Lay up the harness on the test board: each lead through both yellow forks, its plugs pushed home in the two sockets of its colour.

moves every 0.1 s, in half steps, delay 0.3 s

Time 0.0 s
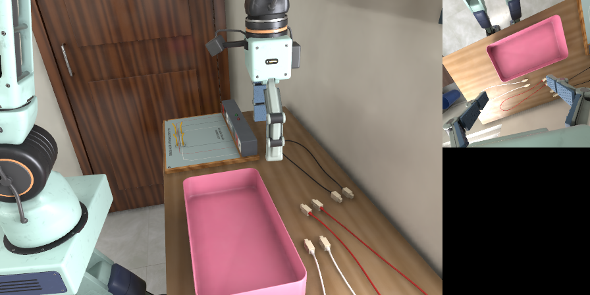C530 R512572377500600500496500600138e427481369

hold
B500501500
B500504501
B500509502
B500513504
B500517505
B500521505
B500525506
B500528507
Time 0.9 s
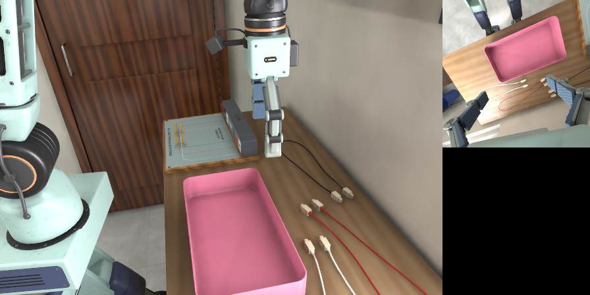C530 R512572382500600500495500600138e427481375

B500531508
B500533509
B500535509
B501536509
B501537509
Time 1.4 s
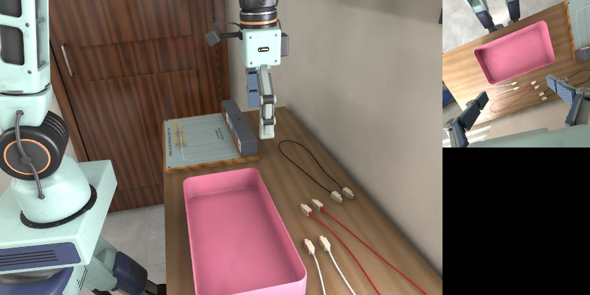C530 R511572400500600500492500600138e426481391

B500537510
B500538510
B500538510
B500537509
B500535509
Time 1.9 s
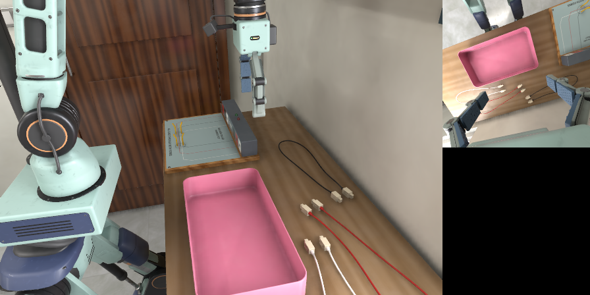C530 R509572424500600500489500599138e424481412

B500533509
B500530508
B500527507
B500524506
B500521505
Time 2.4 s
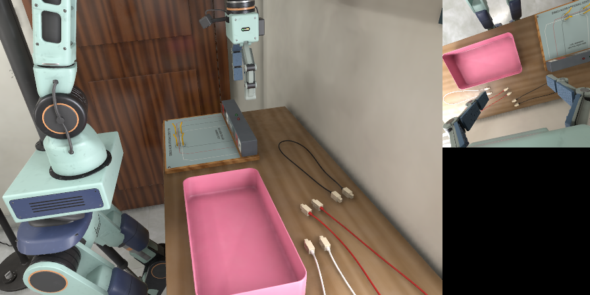C530 R506572445500600500486500599138e422481429

B500516504
B500512503
B500508502
hold
hold
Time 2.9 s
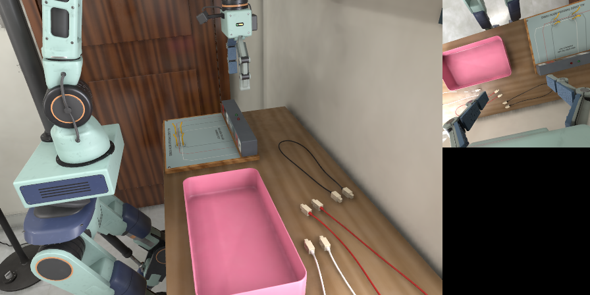C530 R504572461500600500483500599138e420481443

hold
hold
hold
R511522491502484501460
R523546480506466502460
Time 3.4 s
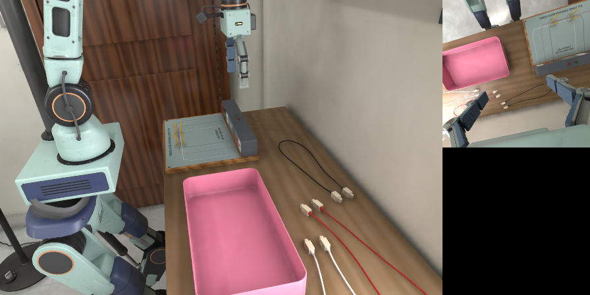C530 R503572462500600500483500599138e420481443

R538574468511446506460
R549590461513432506460
R554598459513424506460
R552600458510422508460
R550600456510424509460
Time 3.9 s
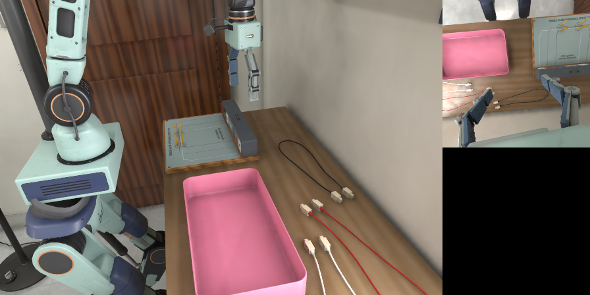C530 R509583457496600505454494589107e433485443

R550598456509424511460
R552598456507424511461
R555596455504424512500
R561592449501424511500
R567586444501426511500
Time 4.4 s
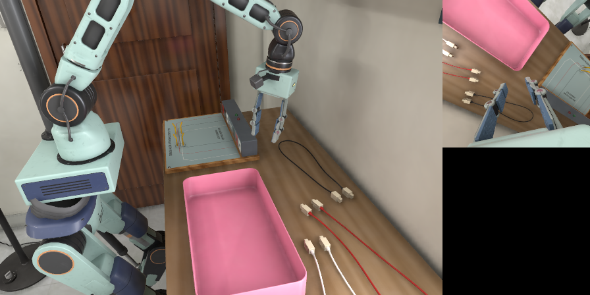C530 R522608447482598508411481542041e456499439

R567570442499434510500
R564552445498446508500
R554532457496460505500
R542516468497472503500
R525506483498486499500
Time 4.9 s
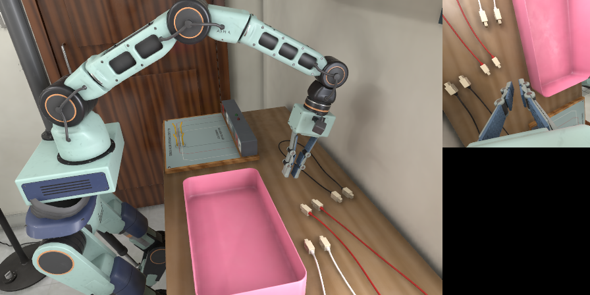C530 R539631433469595494408469478017e480530435

hold
hold
hold
hold
hold
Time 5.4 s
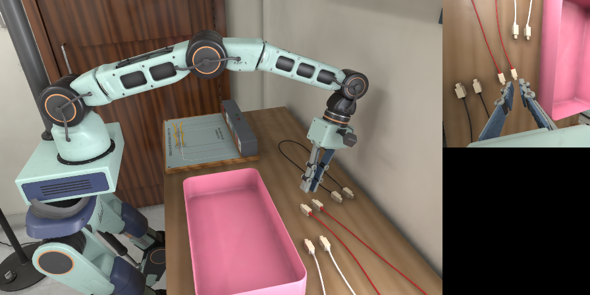C530 R548637426469594485416466459017e486546434

R502518482498498499500
R503538465
R504548468
R503546478
R501534490
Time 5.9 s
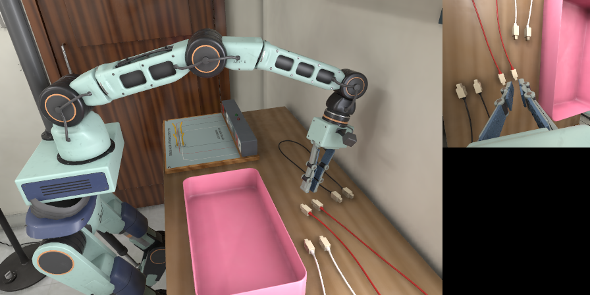C530 R548639423469594484416466458017e486548433

R499522497
R500510500
hold
hold
R498504499
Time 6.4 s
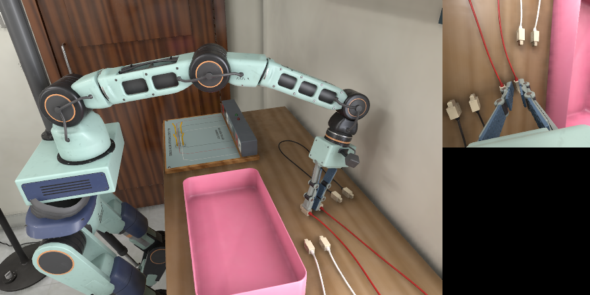C530 R549648419469594484416466458017e487554432

R496504499500500500505
R493504496503500497500
R489506494504500493500
R484508491506500487500
R482510490508500482495
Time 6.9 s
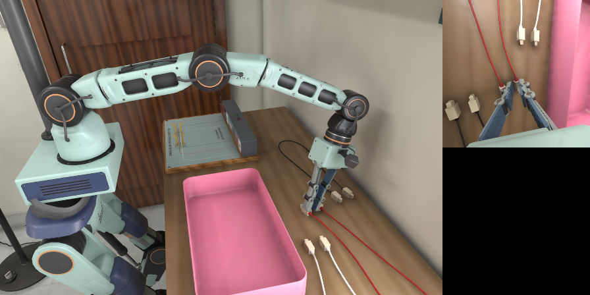C530 R549648419470594484416466458020e487551431

R480512489512500477500
R480510491514500475500
R480512491513500473500
R485510493513500475500
R490508497509500484500
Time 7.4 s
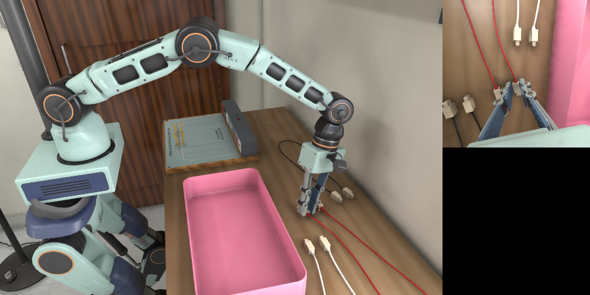C530 R544650417485599492412483456019e480532424

hold
R500504500500500500500
hold
R499500504499500502491
R494480517499502502491
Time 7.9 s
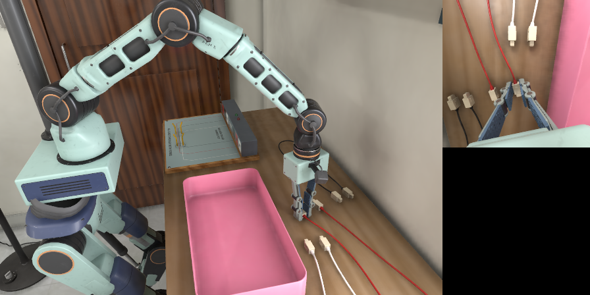C530 R542651416501600500411501455018e475524419

R488456536500506500491
R476444572500514500500
R461452605500522500500
R454466626499526502500
R451480629501526503500e476464580
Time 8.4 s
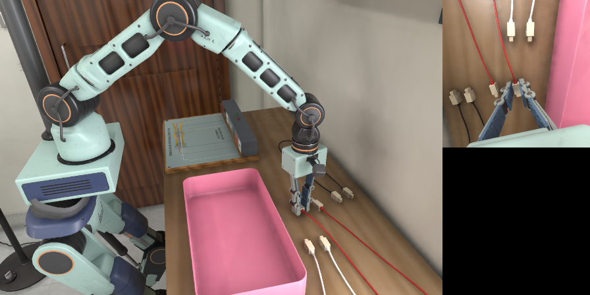C530 R540645421501600500409501458017e471517424

R438488625503526503500
R422490615507524504500
R402492594510518508500
R387496574513514511500
R373500559517510512500
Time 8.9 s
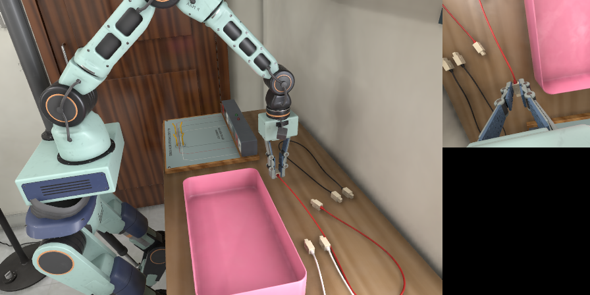C530 R527638451500600500402500479017e464507440

R364500548521506513500
R364498544523504514500
R367494547523504514500
R374488556523504514500
R379480566525504514500
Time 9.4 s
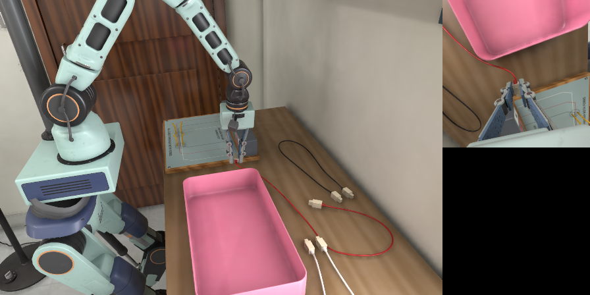C530 R496637470493599513401494491017e453497442

R385472576527504515500
R397468584527504515500
R418472595523504514500e501500492
R442478605518502510500
R468490611511500506500
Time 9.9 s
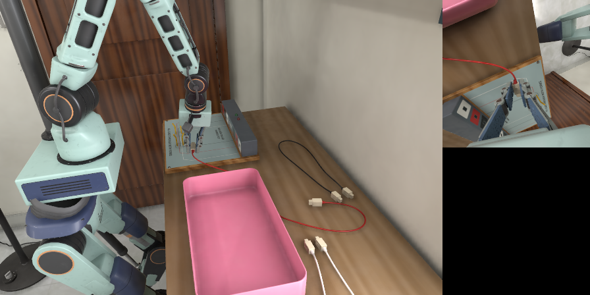C530 R458632488481592535402483493017e443490433

R488498608
R493504597
R492512582
R495532561
R496552543
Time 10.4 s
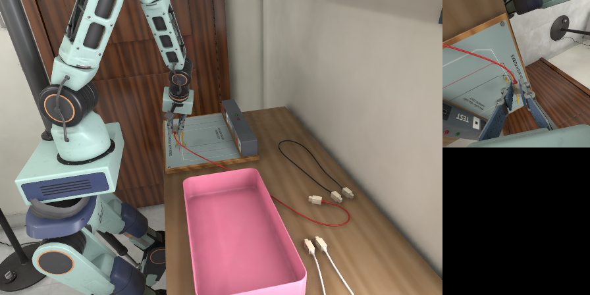C530 R447629513477587544403477493017e447493440

R500554534
R497542528
R498522518
R500506506
hold
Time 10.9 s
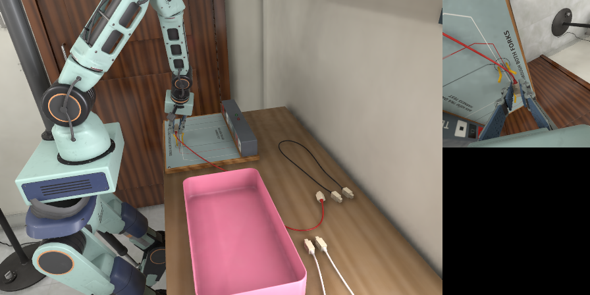C530 R445640529476586545403477493017e460505453

hold
hold
hold
hold
R498470512
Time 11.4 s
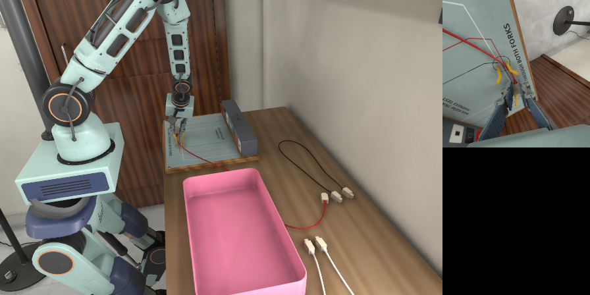C530 R444642530477586545403478493017e461506454

R496444526502500501500
R494438536
R494448544e444464530
R491470560e462484544
R489498572
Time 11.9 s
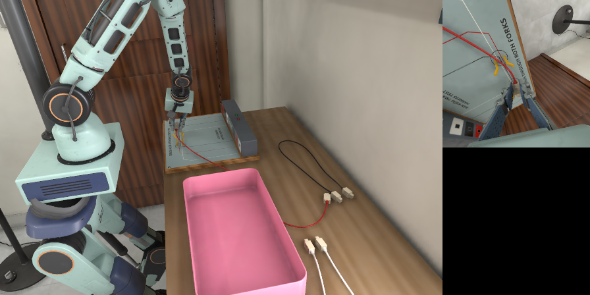C530 R444636533477586545403478493017e455501454

R490530570
R492550563498502499500
R493554565493508496500
R493546571485516493500
R492522569479522493500
